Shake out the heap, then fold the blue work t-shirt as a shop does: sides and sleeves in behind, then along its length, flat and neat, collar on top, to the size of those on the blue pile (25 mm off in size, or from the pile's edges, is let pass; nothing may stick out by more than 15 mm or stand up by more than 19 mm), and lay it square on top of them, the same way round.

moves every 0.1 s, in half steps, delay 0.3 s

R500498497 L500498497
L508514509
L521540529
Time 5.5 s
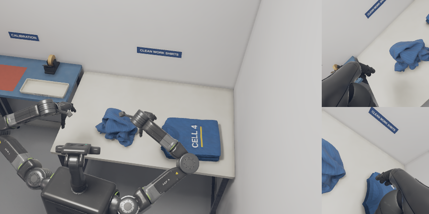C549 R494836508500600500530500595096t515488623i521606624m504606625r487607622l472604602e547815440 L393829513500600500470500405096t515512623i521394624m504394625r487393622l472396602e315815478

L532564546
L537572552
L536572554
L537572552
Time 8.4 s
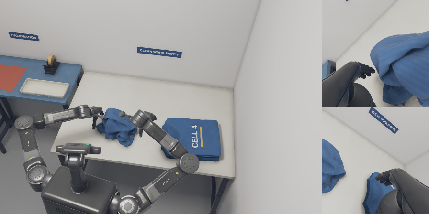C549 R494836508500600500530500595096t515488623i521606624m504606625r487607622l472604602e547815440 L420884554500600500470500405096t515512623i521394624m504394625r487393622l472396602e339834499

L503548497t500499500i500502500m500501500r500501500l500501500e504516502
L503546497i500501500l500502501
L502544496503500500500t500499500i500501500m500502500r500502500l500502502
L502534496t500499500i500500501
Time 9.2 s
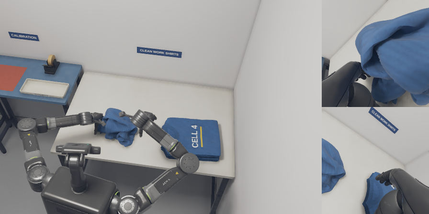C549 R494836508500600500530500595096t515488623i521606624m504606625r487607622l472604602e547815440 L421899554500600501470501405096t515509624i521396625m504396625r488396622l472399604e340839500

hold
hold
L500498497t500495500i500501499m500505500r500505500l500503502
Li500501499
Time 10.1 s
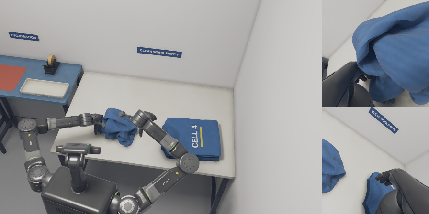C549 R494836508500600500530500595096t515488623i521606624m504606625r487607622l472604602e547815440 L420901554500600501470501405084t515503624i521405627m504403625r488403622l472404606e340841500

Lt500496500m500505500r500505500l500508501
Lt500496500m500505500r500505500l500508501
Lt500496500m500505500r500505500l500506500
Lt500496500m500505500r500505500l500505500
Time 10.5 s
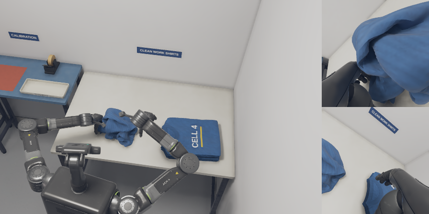C549 R494836508500600500530500595096t515488623i521606624m504606625r487607622l472604602e547815440 L420901553500600501470501405077t515498625i520401626m504410625r488410622l472410608e340841500

Lt500496500m500505500r500505500l500505500
Lt500496500m500505500r500505500l500506500
Lt500496500m500505500r500505500l500506500
Lt500496500m500505500r500505500l500506500
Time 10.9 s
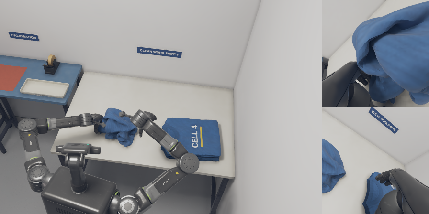C549 R494836508500600500530500595096t515488623i521606624m504606625r487607622l472604602e547815440 L420901554500600501470501405070t515493625i521398626m504416625r488416622l472419609e340841500

Lt500496500m500505500r500505500l500506500
Lt500496500m500505500r500505500l500505500
Lt500496500m500505500r500505500l500505500
Lt500496500m500505500r500505500l500505500
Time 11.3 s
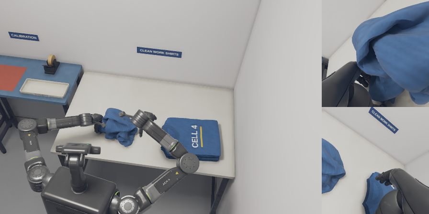C549 R494836508500600500530500595096t515488623i521606624m504606625r487607622l472604602e547815440 L420901554500600501470501405063t515488625i521398625m504422625r488422622l472427609e340841500

Lt500496500m500505500r500505500l500505500
Lt500496500m500505500r500505500l501505500
Lt500496500m500505500r500505500l501505500
Lt500496500m500505500r500505500l500505500
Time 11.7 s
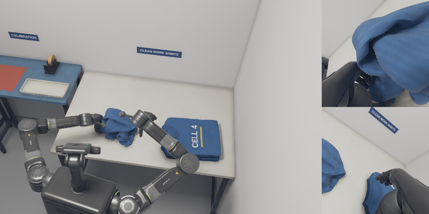C549 R494836508500600500530500595096t515488623i521606624m504606625r487607622l472604602e547815440 L420901554500600501470501405056t515484625i521398625m504428625r488428622l472432609e340841500

Lt500496500m500505500r500505500l500505500
Lt500495500m500505500r500505500l500505500
Lt500495500m500505500r500505500l500505500
Lt500495500m500505500r500505500l500505500
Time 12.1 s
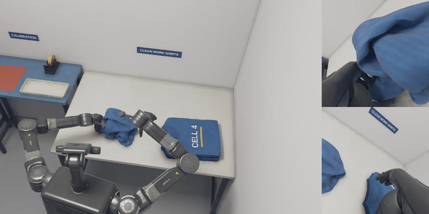C549 R494836508500600500530500595096t515488623i521606624m504606625r487607622l472604602e547815440 L420901554500600501470501405048t515479625i521398625m504435625r488435622l472439609e340841500

Lt500495500m500505500r500505500l500505500
Lt500495500m500505500r500505500l500505500
Lt500495500m500506500r500505500l500505500
Lt500495500m500506500r500505500
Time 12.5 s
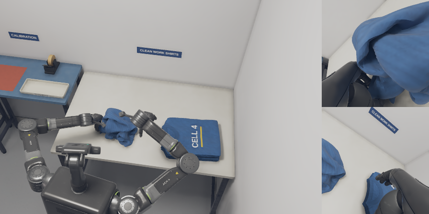C549 R494836508500600500530500595096t515488623i521606624m504606625r487607622l472604602e547815440 L420901554500600501470501405039t515474625i521398625m504441626r488441622l472446609e340841500

Lt500495500m500506500r500505500
Lt500495499m500506499r500505500
Lt499494499m500506499r500505500
hold
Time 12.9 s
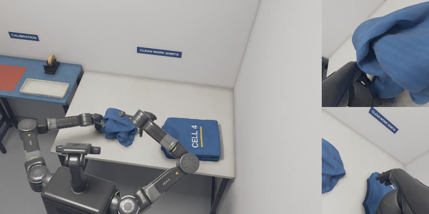C549 R494836508500600500530500595096t515488623i521606624m504606625r487607622l472604602e547815440 L420901554500600501470501405030t516468625i521398625m504447626r488447622l472451609e340841500

hold
Lt500495500
hold
Lt500494500
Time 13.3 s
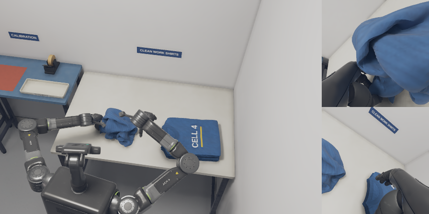C549 R494836508500600500530500595096t515488623i521606624m504606625r487607622l472604602e547815440 L420901553500600501470501405025t515465625i521398625m504451626r488453622l472451609e340841500

Lt500492499
Lt499491499
Lt500489497i500502501m500505498r499481500l499486501
Lt501479491i500508502m501509495r500478500l500477500
Lt502469484i500515503m501512493
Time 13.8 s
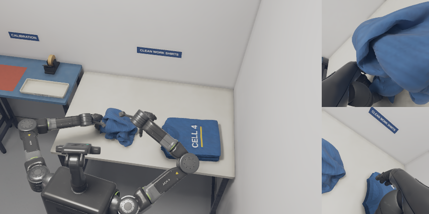C549 R494836508500600500530500595096t515488623i521606624m504606625r487607622l472604602e547815440 L420901553500600501470501405024t516463626i521398625m504450627r488453622l472451609e340841500

Lt502471485i500514503m501513493
Lt500482490
Lt499494496i500505500m501505497
Lt496495497i500503500
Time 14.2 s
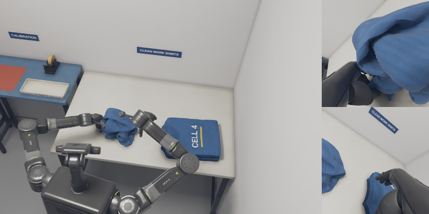C549 R494836508500600500530500595096t515488623i521606624m504606625r487607622l472604602e547815440 L420901554500600501470501405003t519447620i521406627m504452626r488433622l472432610e340841500

hold
hold
hold
hold
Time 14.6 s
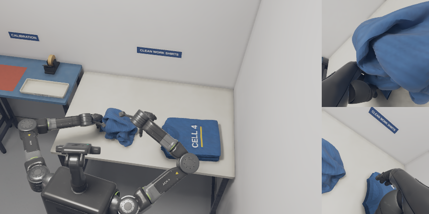C549 R494836508500600500530500595096t515488623i521606624m504606625r487607622l472604602e547815440 L420901554500600501470501405000t522436614i521415629m505456623r488431622l472428609e340841500

L499476498
L497454500
L496438501
L496438501
L494440499497500500500e497470500
L496438501e496468498
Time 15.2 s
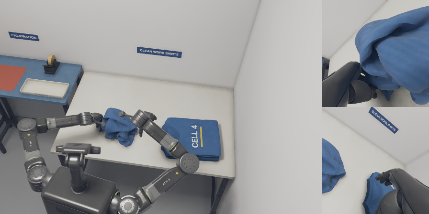C549 R494837508500600500530500595096t515488623i521606624m504606625r487607622l472604602e547815440 L420899554500600501470501405000t521435614i521415629m504458622r488431622l472428609e340839500

L493440501
L494438499
L494440499
L497436500
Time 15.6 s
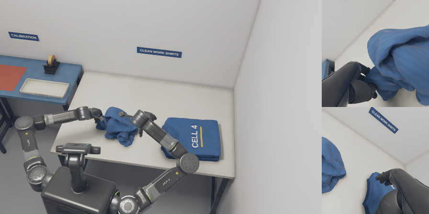C549 R494837508500600500530500595096t515488623i521606624m504606625r487607622l472604602e547815440 L419888554500600500470500405000t521435614i521415629m504458622r488431622l472428609e339834499

L500426500507500497500
L506414498515502496500
L509406495519504495500e491466492
L512404496521504494500
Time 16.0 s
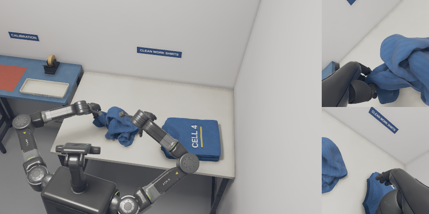C549 R494837508500600500530500595096t515488623i521606624m504606625r487607622l472604602e547815440 L418877554500600500470500405000t521435614i521415629m504458622r488431622l472428609e338830499

L510404497519502492500
L510406497519502492500
L510406497519502492500
L510406497519504492500e501470494
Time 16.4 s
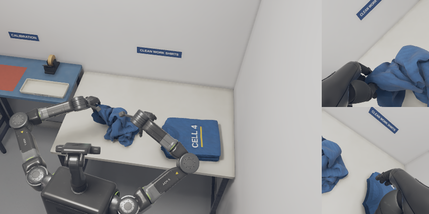C549 R494836508500600500530500595096t515488623i521606624m504606625r487607622l472604602e547815440 L419861555503600509469509405000t521435614i521415629m504458622r488431622l472428609e337824497

L510404497518504493500e505470496
L510404497519504495500e505470496
L510404497521502494500e507472497
L510404497522502492500e506470495
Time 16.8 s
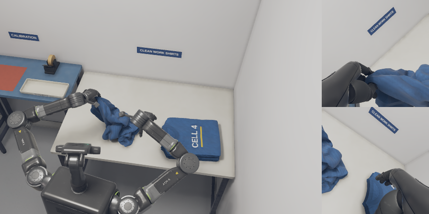C549 R494837508500600500530500595096t515488623i521606624m504606625r487607622l472604602e547815440 L422841555509597523468524408000t521435614i521415629m504458622r488431622l472428609e336819496

L510406497519502492500e507474497
L510404497519504492500e509470495
L510406497519502492500
L510406497519502492500
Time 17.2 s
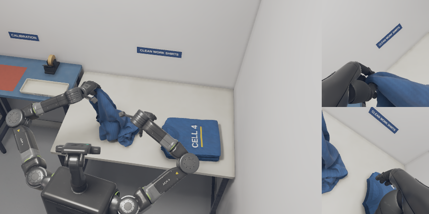C549 R494837508500600500530500595096t515488623i521606624m504606625r487607622l472604602e547815440 L424823555514593535468537413000t521435614i521415629m504458622r488431622l472428609e337813496

L510406497521502494500
L507406497521504494500
L508404494519504492500
L508402494518502491500e514466491
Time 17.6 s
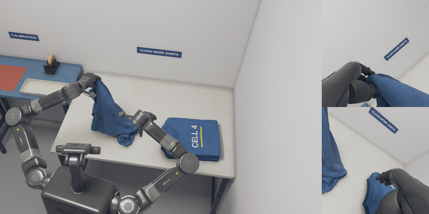C549 R494836508500600500530500595096t515488623i521606624m504606625r487607622l472604602e547815440 L426806555519587546468549419000t521435614i521415629m504458622r488431622l472428609e339808495

L507402492517502492500e518466493
L505402493518502493500e518468493
L505400493518504493500e519472495
L506402495518502491500e521470494
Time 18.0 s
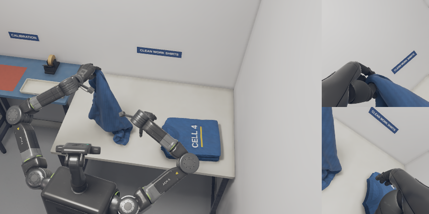C549 R494837508500600500530500595096t515488623i521606624m504606625r487607622l472604602e547815440 L428788556524580555469560426000t521435614i521415629m504458622r488431622l472428609e342803494

L507402492518502491500
L507402492518502491500
L507402492518502493500
L505402493517502492500
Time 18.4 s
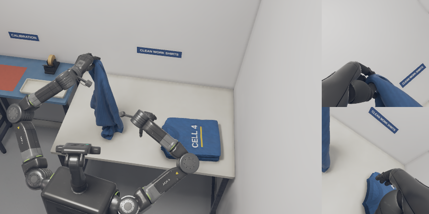C549 R494836508500600500530500595096t515488623i521606624m504606625r487607622l472604602e547815440 L429769555528572563471569434000t521435614i521415629m504458622r488431622l472428609e345797493

L505402493517502492500e530466489
L505404493518502491500e528466487
L507404492519502492500e533464486
L507402492519502492500
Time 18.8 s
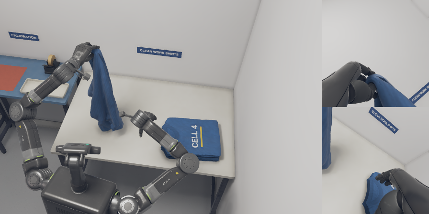C549 R494837508500600500530500595096t515488623i521606624m504606625r487607622l472604602e547815440 L431751555533563570474578442000t521435614i521415629m504458622r488431622l472428609e351791492

L508402494519504492500
L506404495517504492500
L506404495517502492500
L505402493518502491500
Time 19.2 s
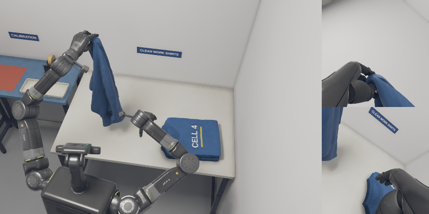C549 R494837508500600500530500595096t515488623i521606624m504606625r487607622l472604602e547815440 L432732554537553576478585452000t521435614i521415629m504458622r488431622l472428609e357784489

L507402492519502492500
L505408493517502492500
L503438495511500494500
L499472496
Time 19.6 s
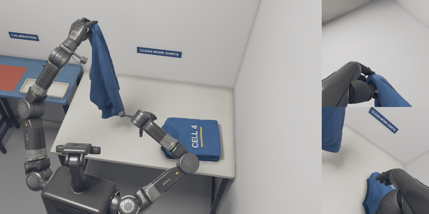C549 R494837508500600500530500595096t515488623i521606624m504606625r487607622l472604602e547815440 L434714554541543581481590462000t521435614i521415629m504458622r488431622l472428609e366778486

hold
L494498499502500499500
hold
hold
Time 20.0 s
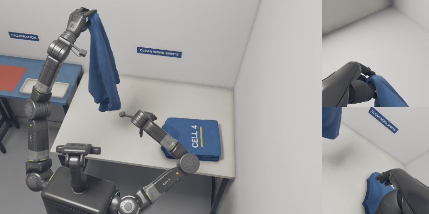C549 R494836508500600500530500595096t515488623i521606624m504606625r487607622l472604602e547815440 L435701553543535583484594469000t521435614i521415629m504458622r488431622l472428609e375773481

hold
hold
hold
hold
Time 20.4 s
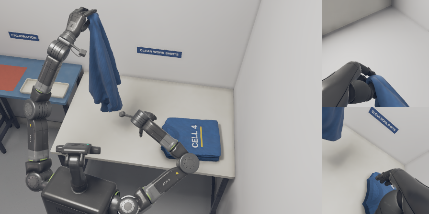C549 R494837508500600500530500595096t515488623i521606624m504606625r487607622l472604602e547815440 L434701554543535583484594469000t521435614i521415629m504458622r488431622l472428609e374773481

hold
hold
hold
hold
